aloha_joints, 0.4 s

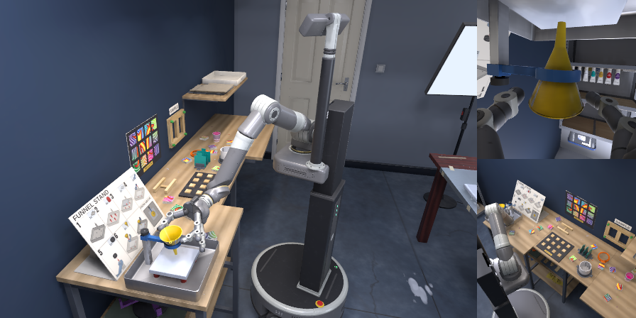R joints -80 56 -12 98 0 -63 -56, 268 791 174, 8 97 -22, -100 8 -2, 93, tips 0 -61 176, 30 125 156, 0 56 178, -30 123 159. Torso joints 816. Base. Camera -435 1513 951, 46 -78 -43, -86 -51 1
[-1.398, 0.982, -0.216, 1.706, -0.004, -1.099, -0.976, 0.61, 0.000, -0.061, 0.176, 0.030, 0.125, 0.156, 0.000, 0.056, 0.178, -0.030, 0.123, 0.159, 0.816, 0.000, 0.000, 0.000]

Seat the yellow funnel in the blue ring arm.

[-1.404, 0.984, -0.220, 1.700, -0.028, -1.057, -0.973, 0.62, 0.000, -0.061, 0.176, 0.030, 0.125, 0.156, 0.000, 0.058, 0.178, -0.030, 0.125, 0.157, 0.816, 0.000, 0.000, 0.001]
